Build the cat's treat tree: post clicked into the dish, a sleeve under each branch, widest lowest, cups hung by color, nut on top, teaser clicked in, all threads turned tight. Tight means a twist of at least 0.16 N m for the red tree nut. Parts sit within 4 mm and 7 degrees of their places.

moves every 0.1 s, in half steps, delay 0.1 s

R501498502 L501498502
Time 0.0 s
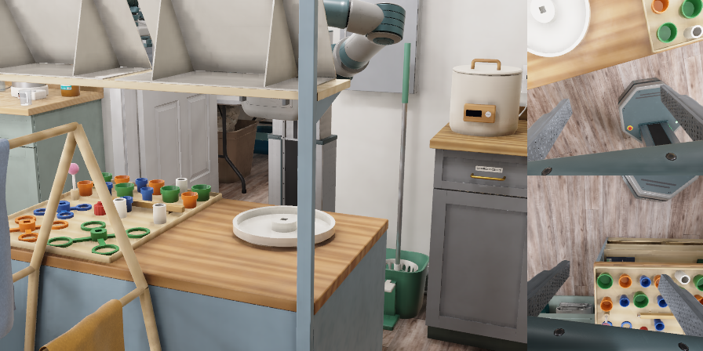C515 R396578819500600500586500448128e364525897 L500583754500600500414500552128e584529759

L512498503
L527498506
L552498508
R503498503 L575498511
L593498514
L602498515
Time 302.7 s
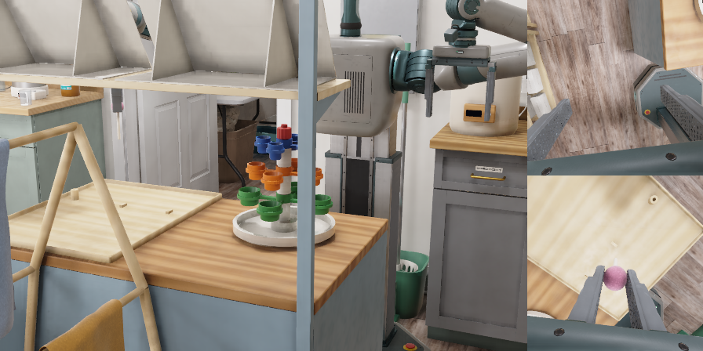C515 R403585740500600500487500599031e410530826 L618582689500600500409500542128e695543714

R627460445500488500500e528458440
R627464447500488500500
R629466446499488498500
R628468444499488498500
R628468444499488498500
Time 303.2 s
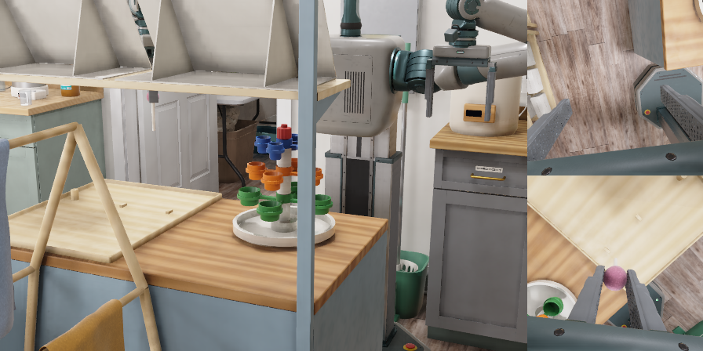C515 R430577728500600500479500598031e415521813 L618582689500600500409500542128e695543714

R629468446499486498500e550460419
R629468446499486498500e555458421
R627468447499486498500
R627468447499488498500
R627468447500488500500
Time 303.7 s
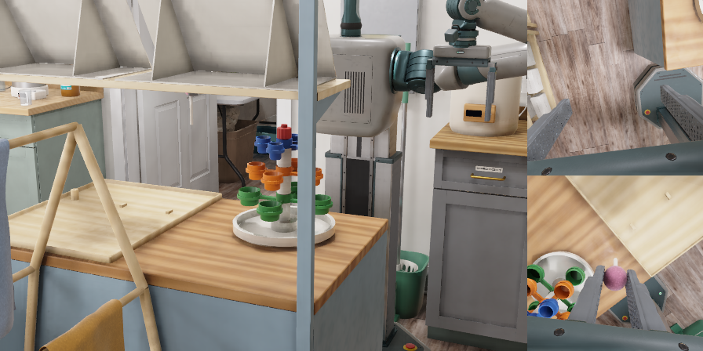C515 R459570715500600500469500595031e428511794 L619583689500600500409500542128e695543714

R627468445500488500500
R627468445499488498500
R627468447499486498500
R627468447499486498500
R626468448499488498500e597476423
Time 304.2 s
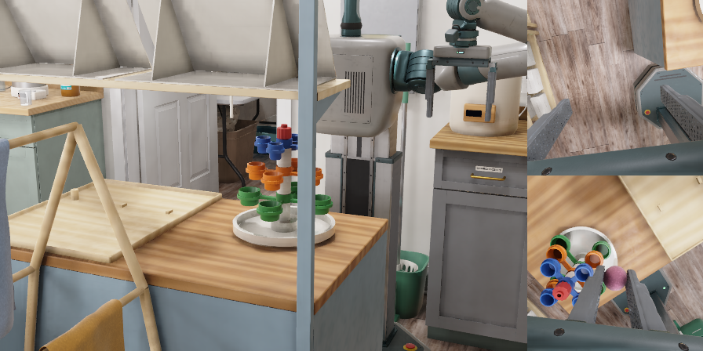C515 R483564704500600501461499592031e441507780 L619583689500600500409500542128e695543714

R626468448499488498500
R622472449497488499500
R613478453498488501500
R585492465
R554504479498494501500
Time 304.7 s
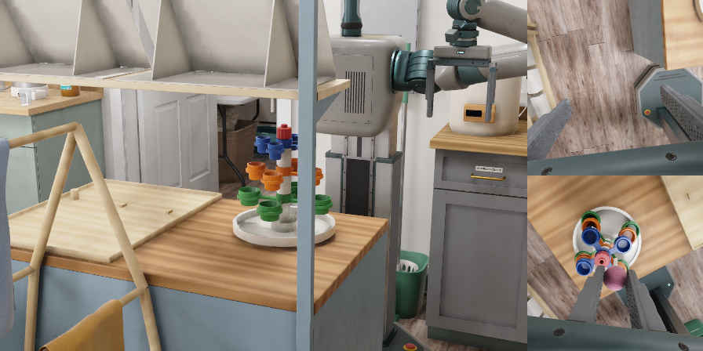C515 R510559692500600501453499588031e464502763 L619583689500600500409500542128e694543714

R525512491
R508512499499498498500
R502512504
R502510504
hold
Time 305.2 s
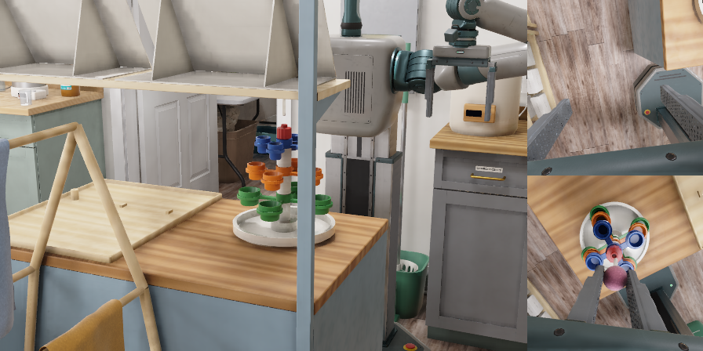C515 R513561690501600501451500587032e466503761 L618582689500600500409500542128e694543714

R499504503
hold
hold
hold
hold
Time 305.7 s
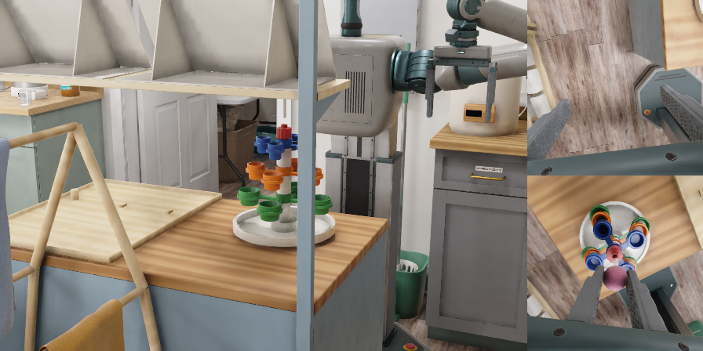C515 R513562690501600501451500587032e466504761 L619583689500600500409500542128e694543714

hold
hold
R498498505
hold
R496498506
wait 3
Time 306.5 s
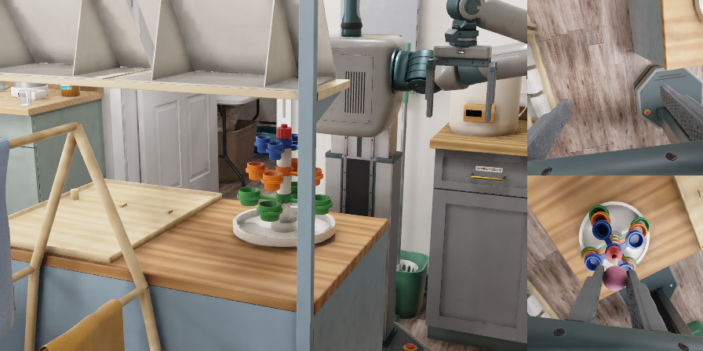C515 R513562691501600501451500587032e465504761 L619583689500600500409500542128e694543714

R501506502498500501500
R500514500496500500500
R499520498
R500520500
R498518501
R499516503
